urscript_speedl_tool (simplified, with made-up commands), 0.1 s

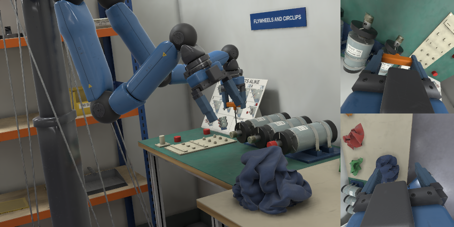R 123 232 1239, 41 90 -16, -76 24 -60, 94. L 237 360 1983, 1 100 -1, -74 1 67, 75. Camera 562, -2 18 98, 99 11 0

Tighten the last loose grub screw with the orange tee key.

right: speedl(in_tool([0.000, 0.000, 0.000, 0.00, 0.00, 0.00]), a=5)
right: rq_move(0)
left: speedl(in_tool([-0.003, -0.003, -0.002, -0.02, 0.01, -2.10]), a=5)
left: rq_move(78)
